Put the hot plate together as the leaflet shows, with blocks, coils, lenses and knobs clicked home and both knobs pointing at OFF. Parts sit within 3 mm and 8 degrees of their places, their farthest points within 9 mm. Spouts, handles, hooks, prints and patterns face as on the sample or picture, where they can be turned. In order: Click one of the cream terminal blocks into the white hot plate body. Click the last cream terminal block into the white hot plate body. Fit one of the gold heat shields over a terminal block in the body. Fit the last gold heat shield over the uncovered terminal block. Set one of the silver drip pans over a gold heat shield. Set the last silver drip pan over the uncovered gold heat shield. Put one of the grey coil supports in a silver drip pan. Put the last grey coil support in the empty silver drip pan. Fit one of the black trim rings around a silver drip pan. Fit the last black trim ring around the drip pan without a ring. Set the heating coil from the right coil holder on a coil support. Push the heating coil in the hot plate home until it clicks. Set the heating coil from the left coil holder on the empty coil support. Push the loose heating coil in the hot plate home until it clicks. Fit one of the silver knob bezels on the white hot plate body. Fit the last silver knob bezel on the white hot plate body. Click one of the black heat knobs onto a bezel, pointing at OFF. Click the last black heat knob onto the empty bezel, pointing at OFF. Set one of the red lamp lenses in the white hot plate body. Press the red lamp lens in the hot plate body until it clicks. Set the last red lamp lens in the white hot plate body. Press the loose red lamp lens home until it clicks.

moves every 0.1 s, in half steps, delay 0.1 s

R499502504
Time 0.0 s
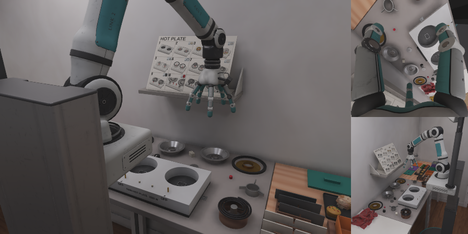C520 R534569470500600500410500544158t500410647i585472647m553573647r447573647l415472647e466455416

R494500504500498500500t500504500i496501500m498497500r502497500l504501500
R486494503500492500500t500507500i493502500m496494500r504494500l507502500
R473482503498484499500t500510500i491503500m494492500r506492500l509503500
R458470504498474499500t500510500i491503500m494492500r506492500l509503500
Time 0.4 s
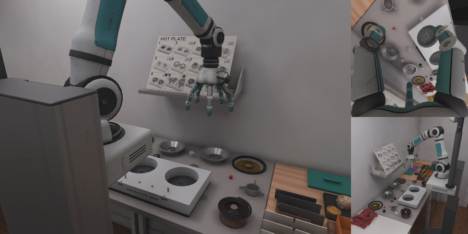C520 R532568470500600501408500540153t500416647i580474647m549568647r450568647l420474647e465455415

R441460504500464500500t500508500i490503500m494492500r506492500l510503500
R428450503499456502500t500506500i490503500m494492500r506492500l510504500
R428450503499458502500t500505500i490504500m494491500r506491500l510504500
R438458505499464502500t500506500i490504500m494491500r506491500l510503500
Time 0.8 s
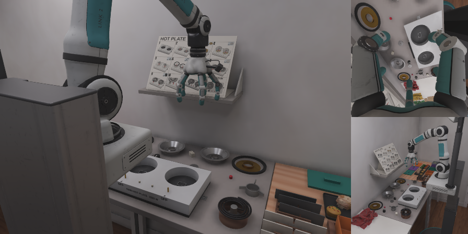C520 R518557470501600500401500513129t500426647i568478647m542558647r458558647l432478647e455452407

R456470505497472501500t500507500i490504500m494491500r506491500l510503500
R473482505497482501500t500507500i490503500m493491500r507491500l511503500
R485492505499492502500t500508500i489503500m493491500r507491500l511503500
Rt500508500i489503500m493491500r507491500l511504500
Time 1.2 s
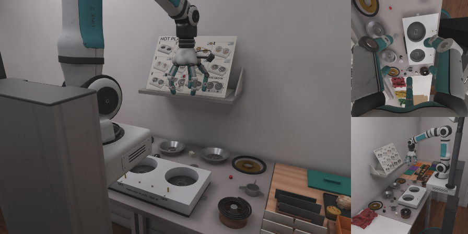C520 R510551469500600500400500494106t500435647i556482647m534547647r466547647l445482647e448451401

R499504504500500500500t500509500i489504500m493491500r507491500l511504500
Rt500509500i489504500m493491500r507491500l511504500
Rt500509500i490503500m494491500r506491500l510503500
Rt500510500i494502500m497495500r503495500l506502500
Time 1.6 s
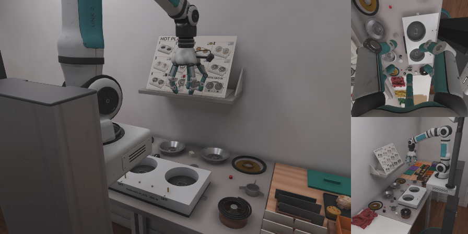C520 R510551469500600500400500494081t500446647i543486647m526537647r474537647l457486647e448451400

Rt500510500i496501500m498496500r502496500l504501500
hold
Rt500506500
Rt500503499i497501499m498498499r502498499l503501499
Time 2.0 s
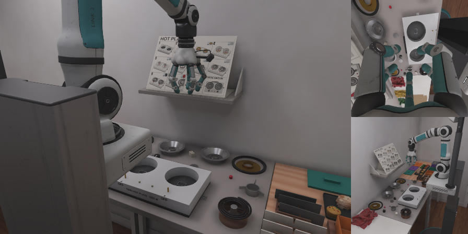C520 R510551469500600500400500494066t500456647i538488647m524532647r476532647l462488647e448451400

Rt500506498i492503497m495493497r505493497l508503497
Rt500502500i500500499m500501500r500501500l499500500
Ri502499501r499502501l497499501
R499504508m502504501
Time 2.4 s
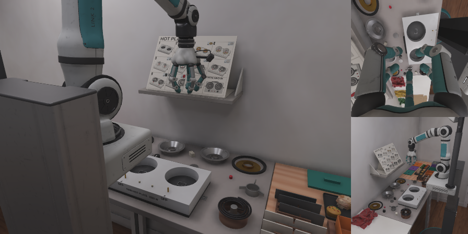C520 R510551469500600500400500494056t500461646i533489645m521528645r479528645l467489645e448451400

R498504510
Ri501500500
hold
hold
B499501500
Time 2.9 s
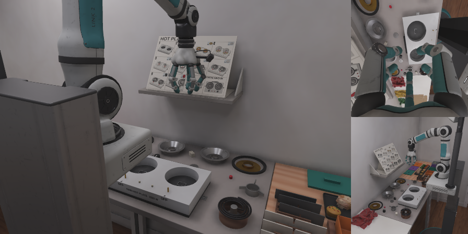C520 R509551470500600500400500494062t500460647i537488647m523532646r477531647l463488647e448451401

B493504500
B482510500
B470516500
B461521500
